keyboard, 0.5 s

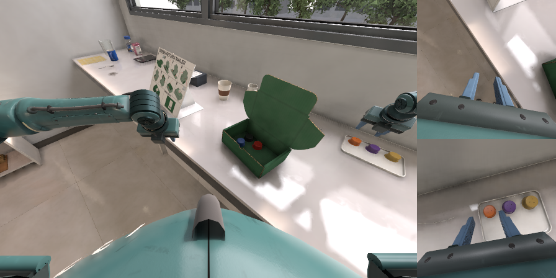R 671 391 433, 35 86 38, 72 1 -69, 54. L -150 360 354, -6 90 43, 100 5 2, 34. Base. Head 0 46. Camera 1324, 0 72 70, 100 0 0

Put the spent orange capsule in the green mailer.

R> d17 f30 w11 i1 q1 l1
